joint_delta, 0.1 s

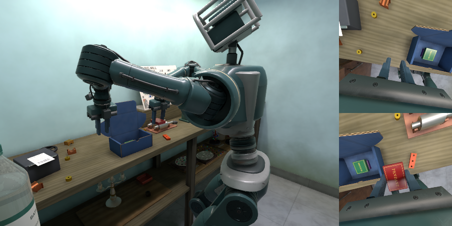R joints 103 27 -104 115 -92 81 -74, 404 -72 132, 16 -6 -99, -32 -95 0, 49. L joints 118 44 -124 100 102 -65 31, 506 222 151, 17 -6 -98, -31 -95 0, 26. Torso joints 408. Base. Camera -110 769 449, 45 -85 -27, -88 -47 0

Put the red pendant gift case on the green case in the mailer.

R500500500500500500500497 B504514500
